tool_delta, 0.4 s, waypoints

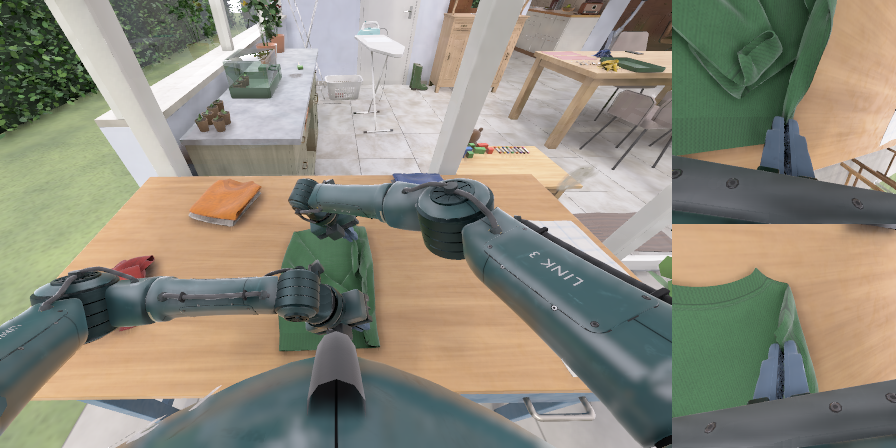R 43 500 458, 51 83 22, 85 -52 1, 4. L 53 506 217, 53 84 15, 85 -53 0, 3. Base. Head 0 45. Camera 1366, 0 70 71, 100 0 0

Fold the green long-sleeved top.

R502493504500500500500 L498492501500500500498 B500500500 E500500
